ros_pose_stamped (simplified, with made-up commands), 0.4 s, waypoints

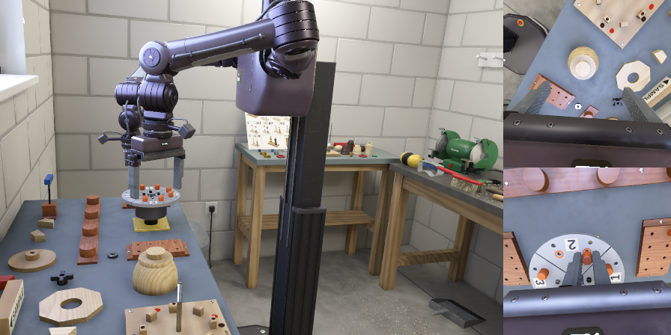R 475 -45 136, 0 0 -100, 1 -100 0, 16. L 439 381 253, 0 0 -100, 84 54 0, 110. Base. Camera 538 1333 552, -31 -92 -25, -95 30 7
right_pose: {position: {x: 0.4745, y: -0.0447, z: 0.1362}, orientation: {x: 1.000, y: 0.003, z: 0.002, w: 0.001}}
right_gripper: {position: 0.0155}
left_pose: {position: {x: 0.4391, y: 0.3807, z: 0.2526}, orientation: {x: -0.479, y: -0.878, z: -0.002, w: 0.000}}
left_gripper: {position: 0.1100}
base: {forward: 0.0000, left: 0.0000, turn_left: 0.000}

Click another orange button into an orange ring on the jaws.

right_pose: {position: {x: 0.4744, y: -0.0449, z: 0.1245}, orientation: {x: 1.000, y: 0.003, z: 0.002, w: 0.000}}
right_gripper: {position: 0.0000}
left_pose: {position: {x: 0.4391, y: 0.3807, z: 0.2524}, orientation: {x: -0.479, y: -0.878, z: -0.002, w: 0.000}}
